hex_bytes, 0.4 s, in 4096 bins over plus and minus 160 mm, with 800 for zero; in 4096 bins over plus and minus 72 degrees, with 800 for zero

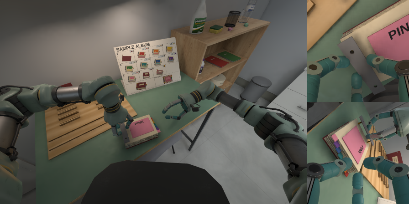R 62 469 366, -88 33 -35, -48 -52 71, 21, tips 0 -18 146, 16 10 147, -16 9 147. L -148 494 296, 3 100 0, 92 -3 39, 28, tips 0 24 147, 17 -13 145, -18 -12 146. Base. Camera 560, 0 73 69, 100 0 0

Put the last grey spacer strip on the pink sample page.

800800800800800800DA88008008008008008008008008008057FE8507FE805800E81800800800810808808800800800800800800
